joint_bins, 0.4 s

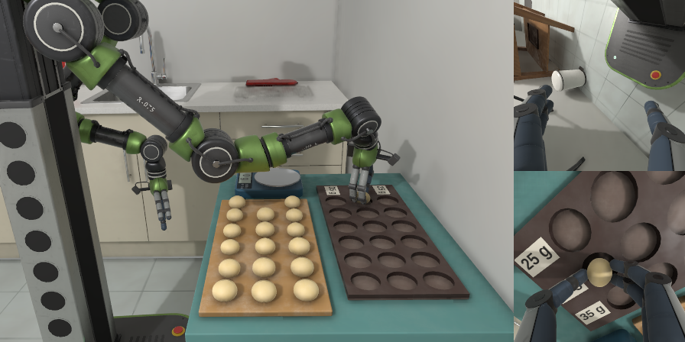R joints -7 37 70 29 -79 133, 711 -85 880, 0 0 -100, -56 -83 0, 29, tips 0 -24 145, 12 23 146, -12 22 146. L joints -5 -52 126 0 -74 -71, 148 129 713, 16 -63 -76, -19 74 -65, 126, tips 0 75 145, 12 -74 147, -12 -74 147. Torso joints 577. Base. Camera 383 -1051 1351, 5 93 -38, 100 -6 -2

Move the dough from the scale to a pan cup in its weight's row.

128 128 132 128 124 130 68 128 121 129 128 134 129 128 134 129 128 128 128 128 128 128 255 128 128 128 128 128 128 128 128 128 128 128 128 128
